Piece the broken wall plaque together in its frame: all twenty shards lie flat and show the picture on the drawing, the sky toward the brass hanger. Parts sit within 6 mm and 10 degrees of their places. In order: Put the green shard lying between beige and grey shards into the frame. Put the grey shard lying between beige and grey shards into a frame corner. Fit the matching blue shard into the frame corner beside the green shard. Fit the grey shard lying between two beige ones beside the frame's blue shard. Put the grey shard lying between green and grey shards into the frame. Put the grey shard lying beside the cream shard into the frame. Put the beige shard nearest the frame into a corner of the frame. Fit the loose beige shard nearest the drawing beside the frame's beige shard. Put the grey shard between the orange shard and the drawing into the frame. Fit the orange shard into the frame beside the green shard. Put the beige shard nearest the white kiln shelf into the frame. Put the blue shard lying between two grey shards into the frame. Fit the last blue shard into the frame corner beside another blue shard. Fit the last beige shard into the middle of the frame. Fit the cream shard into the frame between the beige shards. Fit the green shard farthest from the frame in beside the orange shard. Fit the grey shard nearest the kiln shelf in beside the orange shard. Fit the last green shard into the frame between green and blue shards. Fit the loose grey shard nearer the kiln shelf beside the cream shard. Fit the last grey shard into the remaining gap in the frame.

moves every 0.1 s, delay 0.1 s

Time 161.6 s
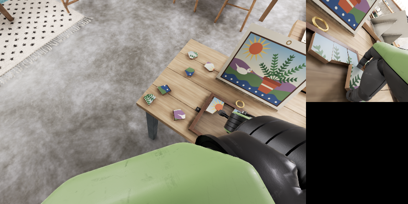C563 R607660293528593477590483540037t514511624i515580625m507545563r490543556e615585244 E483564

Rt500509500i501490499
Rt500503500i500497500
Rt500499500i500501500
Rt500498500i500502500
Rt500497500i500503500
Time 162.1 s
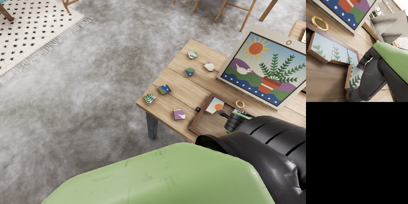C563 R607660293528593477590483540039t514509624i514581625m507545563r490543556e615585244 E483564

Rt500497500i500503500
Rt500499500i500504500m500499505r500498504
Rt501500500m500499506r500499505
Rm500500506r500499505
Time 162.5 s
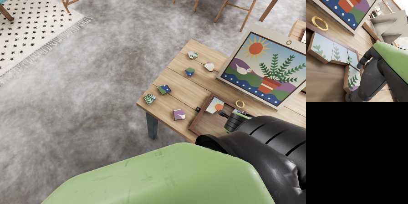C563 R607660293528593477590483540043t514506624i514585625m507544564r490542556e615585244 E483564

Rm500500506r500499506
Rm500500505r500499505
Rm500500504r500499504
hold
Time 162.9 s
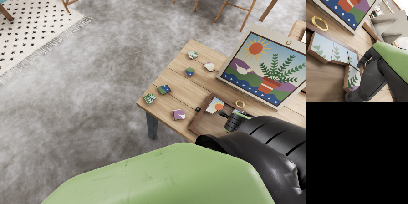C563 R607660293528593477590483540043t515507624i514586625m507544572r490540564e615585244 E483564

Rr500500501
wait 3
R501500500
R501500500500499500500
R502500500499498500500
R502500500499498500500
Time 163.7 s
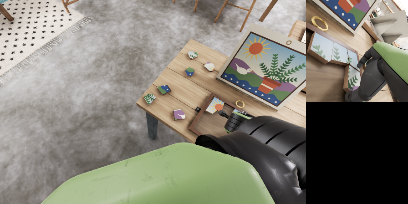C563 R607660293528593477590483541043t515507624i514586625m507544574r490540566e615585244 E483564

R502500500
Rt500501500
hold
R500499500500500500500
hold
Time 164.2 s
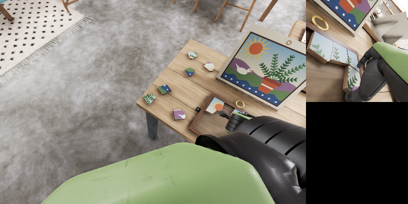C563 R608660293529593477589483542043t515507624i514586625m507544574r490540566e616584244 E483564

hold
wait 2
R499494500501500499500
R498488502501499498500
R495487511502500498500
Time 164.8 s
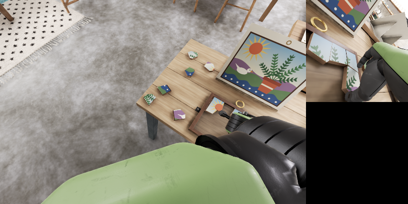C563 R608658293530593478589482542043t515507624i514586625m507544574r490540566e616583245 E483564

R492489523502501499500t500499500
R489491538502499500500
R488493550501496502500
R488497559501491504500
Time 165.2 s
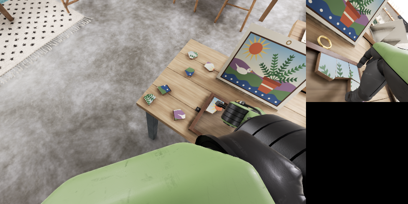C563 R604654307530593481588481544043t515507624i514586625m507544574r490540566e613591251 E483564

R489500563500486505500
R491502563498483505500
R492503562498482504500
R492504554498485504500
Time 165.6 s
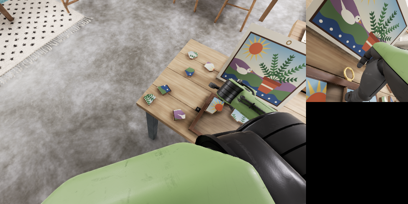C563 R600654331527595484579487560043t515507624i514586625m507544574r490540566e607598259 E483564

R491503544498489503500
R491502530497494503500
R491501519498497502500
R495501508499499501500
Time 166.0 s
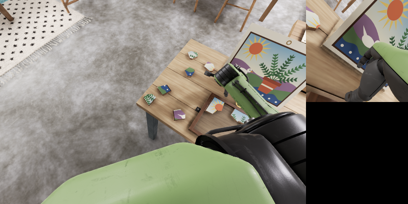C563 R596655347525595483571494570043t515507624i514586625m507544574r490540566e599606269 E483564

R498500502
hold
hold
R500500500 B499500499
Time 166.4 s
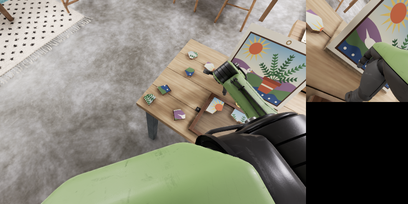C563 R595655348524596483571495570043t515507624i514586625m507544574r490540566e596608270 E483564

R500500500500500500500 B494500491
R500500500 B485500476
R501500498 B475501458
R502499496 B466502442
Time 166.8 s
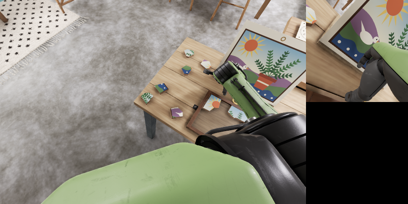C564 R596656348524595483571495570043t515507624i514586625m507544574r490540566e597608269 E483564

B460503433
B457503430
B458503432
B461503436
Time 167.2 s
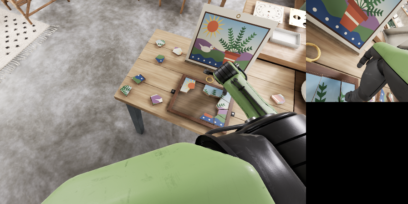C563 R595656348524596483571494570043t515507624i514586625m507544574r490540566e596608270 E483564

B467502447
B476501462
B486501479
R498500503
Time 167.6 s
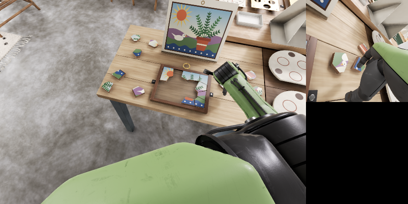C563 R595655349524596484571494570043t515507624i514586625m507544574r490540566e596608273 E483564

hold
hold
hold
hold
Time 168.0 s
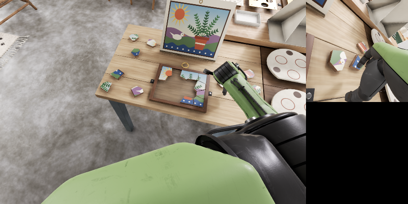C564 R595656348524596483571495571043t515507624i514586625m507544574r490540566e597608270 E483564

hold
hold
R505501505499501499500
R513502511
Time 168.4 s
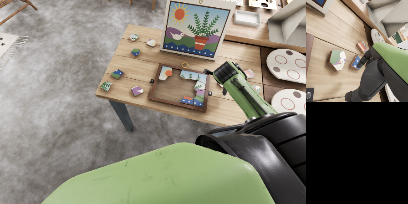C563 R595655348524596483571495570043t515507624i514586625m507544574r490540566e597608270 E483564

R522503519499502498500
R530504526498503498500
R539503533497505498500
R546502536497506498500
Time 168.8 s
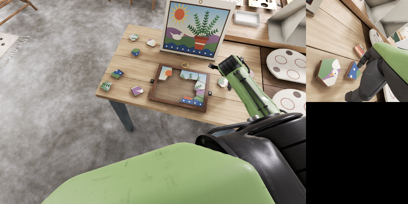C563 R606657357526594479573495568043t515507624i514586625m507544574r490540566e595607277 E483564

R549500535498505499500
R547499531499504500500
R540497525500504501500
R532495519501503501500
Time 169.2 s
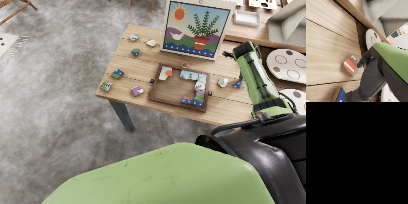C563 R625658371524593474578497562043t515507624i514586625m507544574r490540566e591603292 E483564

R522496513502502501500
R514497507
R507498503
hold
